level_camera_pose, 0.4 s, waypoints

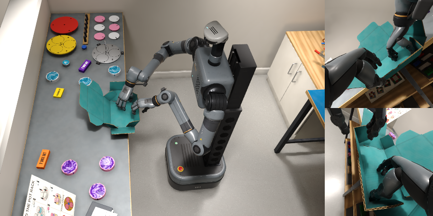R -148 1540 1224, -2 100 -1, -55 -2 -84, 62, tips 16 6 124, 27 86 124, 6 83 124, -16 85 121. L -63 1470 1129, -32 95 -1, 95 32 3, 39, tips 17 -19 123, 26 -74 124, 6 -75 124, -15 -75 121. Base. Camera 2408, 4 79 62, 100 -5 0
R463885556498600499445498416062t500500500i500500500m500500500r500500500 L484868532468595499595532503039t500500500i500500500m500500500r500500500 B500500500

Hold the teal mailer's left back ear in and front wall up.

R463888556500600500445500416058t501505500i500501501m500501501 L483867532469595499595531504047t500506500i500494500m500494500r500494500
